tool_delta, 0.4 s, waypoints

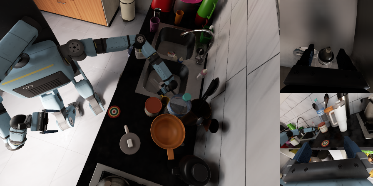R -437 742 144, 100 7 4, 2 22 -98, 94. L 210 1107 477, -30 95 9, -75 -17 -64, 67. Camera 1871, 1 92 38, 100 -1 0

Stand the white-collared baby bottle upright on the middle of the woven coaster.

R500500500500500500500 L500500499500500500468
